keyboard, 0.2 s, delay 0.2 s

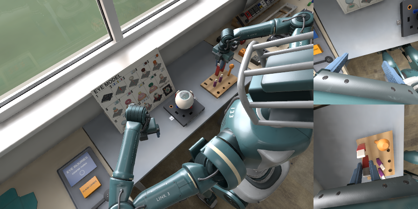R 300 869 781, 0 100 -1, 64 -1 -77, 21. L -116 756 299, 0 100 0, 98 0 19, 100. Base. Camera 970, -8 85 52, 100 9 0

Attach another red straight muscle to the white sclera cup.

R> a1 r24 s2 q2 x11
